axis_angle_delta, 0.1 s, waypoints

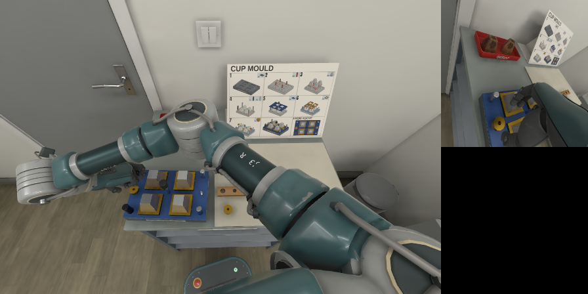R 429 192 118, 0 0 -100, 49 -87 0, 52, tips 15 15 124, 23 79 126, 6 85 125, -10 40 66, -21 40 59. Base. Head -16 55. Camera 123 -20 649, 55 -16 -82, -27 -96 0

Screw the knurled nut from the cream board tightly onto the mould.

position: -0.3 -0.6 2.9; rotation: -0.11 0.88 0.46 0.2; gripper: 4.9; thumb: 0.0 0.0 0.0; index: 0.0 0.0 0.0; middle: 0.1 -0.6 0.0; ring: 0.0 0.0 0.0; little: 0.0 0.0 0.0
base: 0.0 0.0 0.0
head: 0.1 -0.2
